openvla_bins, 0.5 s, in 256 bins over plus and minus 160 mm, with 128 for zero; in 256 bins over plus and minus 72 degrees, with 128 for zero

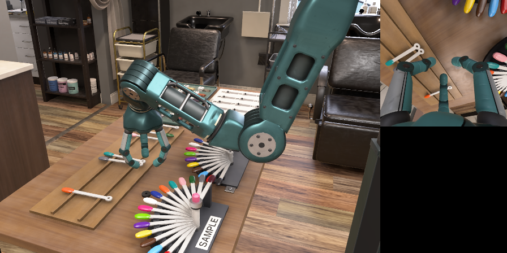R -110 80 861, 0 88 47, 17 46 -87, 39, tips 0 -27 153, 24 14 153, -24 14 152. Base. Camera 1401, 0 -91 -42

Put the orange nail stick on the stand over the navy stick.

48 151 87 124 86 107 67 128 128 128 128 128 128 128 128 128 128 128 128
